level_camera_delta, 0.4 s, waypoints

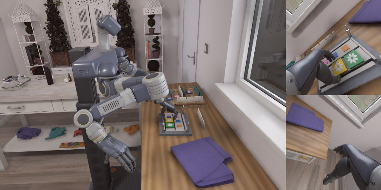R -124 555 603, 0 100 0, 96 0 -27, 96, tips 15 -12 123, 21 106 124, 4 106 125, -13 107 122, -28 104 102. L 150 700 1194, 2 100 -1, -100 2 6, 58, tips 15 -10 124, 24 -83 126, 6 -83 125, -10 -41 59, -22 -40 55. Base. Camera 755, -2 40 92, 100 5 0

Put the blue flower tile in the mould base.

R500500500 L504441529500499500501t500500500i500500500m500500500r500501505l501502503 B500500500
